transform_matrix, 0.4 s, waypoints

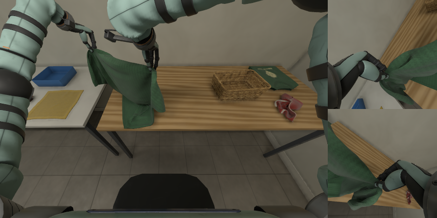R 490 41 419, 0 -1 -100, 92 -39 0, 0, tips 15 29 105, 18 42 105, 3 39 106. L 653 335 418, 0 0 -100, -95 32 0, 1, tips 10 -30 105, 18 -43 106, 3 -44 108. Base. Head 0 48. Camera 97 -2 647, 63 0 -78, 0 -100 0
right matrix: 0.393 0.920 0.001 0.490 0.920 -0.393 -0.006 0.041 -0.005 0.003 -1.000 0.419; gripper: 0.000; thumb: 0.015 0.029 0.105; index: 0.018 0.042 0.105; middle: 0.003 0.039 0.106
left matrix: -0.323 -0.946 -0.002 0.653 -0.946 0.323 0.000 0.335 0.000 0.002 -1.000 0.418; gripper: 0.001; thumb: 0.010 -0.030 0.105; index: 0.018 -0.043 0.106; middle: 0.003 -0.044 0.108
base: 0.000 0.000 0.000
head: -0.001 0.837

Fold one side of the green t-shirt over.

right matrix: 0.393 0.920 0.001 0.492 0.920 -0.393 -0.008 0.045 -0.007 0.004 -1.000 0.419; thumb: 0.018 0.065 0.085; index: 0.014 0.017 0.091; middle: 0.005 0.026 0.097
left matrix: -0.323 -0.947 -0.003 0.656 -0.947 0.323 -0.001 0.339 0.002 0.003 -1.000 0.416; gripper: 0.000; thumb: 0.018 -0.068 0.083; index: 0.015 -0.019 0.092; middle: 0.005 -0.027 0.098
base: -0.001 -0.004 0.013
